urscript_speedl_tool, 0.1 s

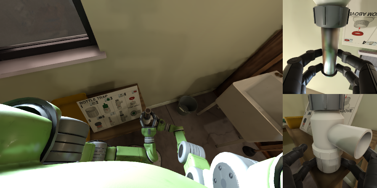R 48 843 263, -92 14 37, 37 -1 93, 98, tips 19 -56 146, 18 58 146, -18 29 144, -18 -35 147. L 43 660 257, -4 -18 98, -100 0 -4, 25, tips 19 20 146, 18 -21 146, -18 -21 146, -18 20 146. Base. Camera 1672, 0 85 53, 100 0 0

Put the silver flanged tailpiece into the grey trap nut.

speedl(in_tool([0.000, 0.000, 0.000, 0.00, 0.00, 0.00]), a=5) # right
rq_move(58) # right
set_thumb([0.000, 0.000, 0.000]) # right
set_index([0.000, 0.000, 0.000]) # right
set_middle([0.000, 0.000, 0.000]) # right
set_ring([0.000, 0.000, 0.000]) # right
speedl(in_tool([0.043, 0.007, -0.009, 0.00, 0.00, 0.00]), a=5) # left
rq_move(235) # left
set_thumb([0.001, -0.012, -0.011]) # left
set_index([0.000, 0.028, -0.024]) # left
set_middle([0.000, 0.038, -0.023]) # left
set_ring([0.000, -0.021, -0.014]) # left
set_base([0.000, 0.000, 0.00])
